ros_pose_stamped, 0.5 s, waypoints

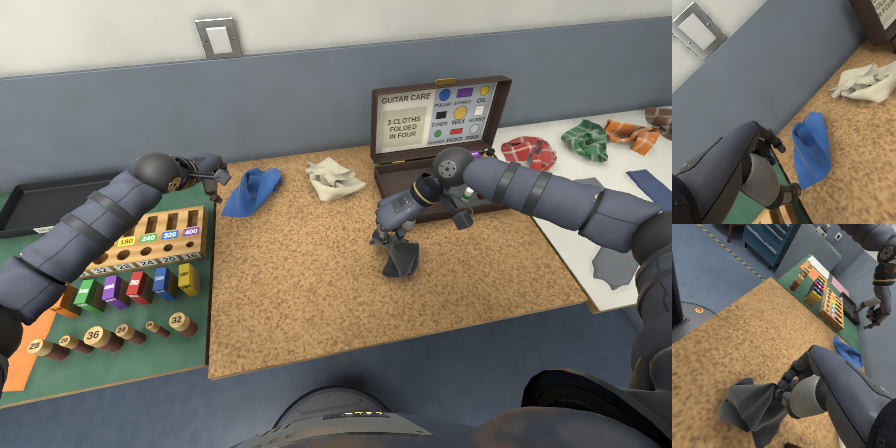R 467 -193 105, 0 -8 -100, -5 100 -8, 0, tips 14 41 123, 16 54 124, 7 45 63, -10 43 56, -22 41 51. L 653 202 143, 13 -3 -99, -97 22 -13, 32, tips 15 -14 124, 15 -79 125, 6 -44 74, -10 -40 66, -21 -39 60. Base. Head -8 55. Camera 122 -10 692, 57 -8 -82, -14 -99 0
right_pose: {position: {x: 0.4666, y: -0.1926, z: 0.1051}, orientation: {x: -0.024, y: 0.999, z: -0.040, w: 0.001}}
right_gripper: {position: 0.0000}
right_thumb: {thumb_x: 0.0138, thumb_y: 0.0407, thumb_z: 0.1228}
right_index: {index_x: 0.0164, index_y: 0.0544, index_z: 0.1242}
right_middle: {middle_x: 0.0067, middle_y: 0.0447, middle_z: 0.0631}
right_ring: {ring_x: -0.0099, ring_y: 0.0429, ring_z: 0.0561}
right_little: {little_x: -0.0217, little_y: 0.0414, little_z: 0.0514}
left_pose: {position: {x: 0.6528, y: 0.2021, z: 0.1429}, orientation: {x: -0.622, y: 0.780, z: -0.052, w: 0.043}}
left_gripper: {position: 0.0320}
left_thumb: {thumb_x: 0.0149, thumb_y: -0.0143, thumb_z: 0.1241}
left_index: {index_x: 0.0151, index_y: -0.0789, index_z: 0.1252}
left_middle: {middle_x: 0.0063, middle_y: -0.0438, middle_z: 0.0742}
left_ring: {ring_x: -0.0097, ring_y: -0.0403, ring_z: 0.0661}
left_little: {little_x: -0.0210, little_y: -0.0386, little_z: 0.0598}
base: {forward: 0.0000, left: 0.0000, turn_left: 0.000}
head: {pan: -0.140, tilt: 0.958}

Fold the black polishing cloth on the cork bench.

right_pose: {position: {x: 0.4658, y: -0.1622, z: 0.0801}, orientation: {x: -0.023, y: 0.999, z: -0.041, w: 0.001}}
right_thumb: {thumb_x: 0.0190, thumb_y: 0.0697, thumb_z: 0.1081}
right_index: {index_x: 0.0221, index_y: 0.0267, index_z: 0.1090}
right_middle: {middle_x: 0.0066, middle_y: 0.0448, middle_z: 0.0631}
right_ring: {ring_x: -0.0104, ring_y: 0.0415, ring_z: 0.0567}
right_little: {little_x: -0.0210, little_y: 0.0406, little_z: 0.0520}
left_pose: {position: {x: 0.6527, y: 0.2012, z: 0.1422}, orientation: {x: -0.622, y: 0.781, z: -0.048, w: 0.039}}
left_gripper: {position: 0.0321}
left_thumb: {thumb_x: 0.0150, thumb_y: -0.0141, thumb_z: 0.1241}
left_index: {index_x: 0.0152, index_y: -0.0785, index_z: 0.1253}
left_middle: {middle_x: 0.0064, middle_y: -0.0433, middle_z: 0.0737}
left_ring: {ring_x: -0.0098, ring_y: -0.0404, ring_z: 0.0661}
left_little: {little_x: -0.0208, little_y: -0.0386, little_z: 0.0598}
base: {forward: 0.0005, left: 0.0000, turn_left: 0.000}
head: {pan: -0.143, tilt: 0.957}
